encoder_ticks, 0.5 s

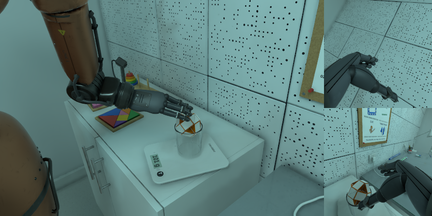R joints 14 39 14 134 37 -74 24, 508 -236 992, 73 11 -68, 30 -94 16, 81, tips 12 -10 103, 18 89 104, 3 90 106, -11 89 102. L joints -19 13 1 125 20 -65 37, 550 92 1351, 86 -51 2, -46 -79 -40, 81, tips 13 10 103, 18 -89 104, 3 -89 105, -11 -90 102. Torso joints 165. Camera 198 -670 1289, 47 74 -48, 81 -58 -9
2207,2495,2202,3572,2475,1203,2319,81,12,-10,103,18,89,104,3,90,106,-11,89,102,1834,2193,2056,3473,2271,1303,2470,81,13,10,103,18,-89,104,3,-89,105,-11,-90,102,165

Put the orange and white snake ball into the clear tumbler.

2204,2421,2213,3630,2500,1218,2313,81,13,-10,103,18,90,104,3,90,106,-11,90,102,1834,2193,2056,3472,2271,1304,2470,81,13,10,103,18,-89,104,3,-89,105,-11,-90,102,165
